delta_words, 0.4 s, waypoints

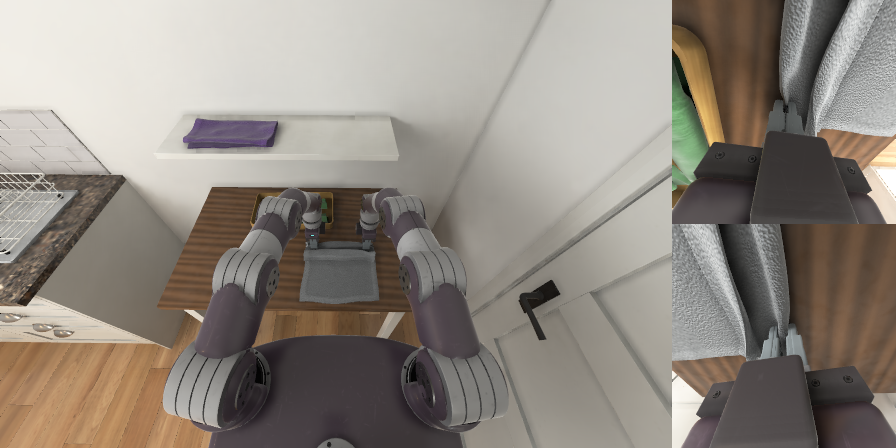R 120 828 541, 0 100 -8, 0 8 100, 12. L -86 824 540, -1 100 -9, -1 -9 -100, 5. Base. Head 0 52. Camera 846, 0 79 61, 100 0 0

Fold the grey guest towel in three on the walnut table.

R near 4 tipaway 0 close 5 L left 1 down 2 near 4 tipaway 0 close 2 B500500500
